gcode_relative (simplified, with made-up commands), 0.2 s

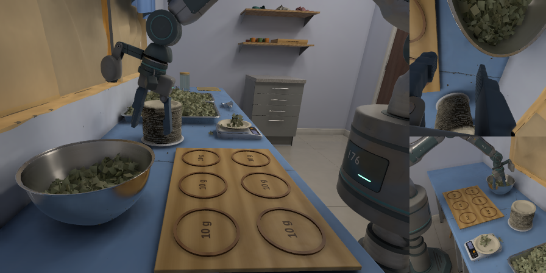R 764 -79 164, 33 -4 -94, 94 -10 33, 75. Base. Camera 617 531 342, -6 -94 -33, -100 5 3

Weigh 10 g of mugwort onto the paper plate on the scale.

G91 G1 X16.2 Y43.0 Z4.3 A0.1 B-0.2 C3.3 S75.2
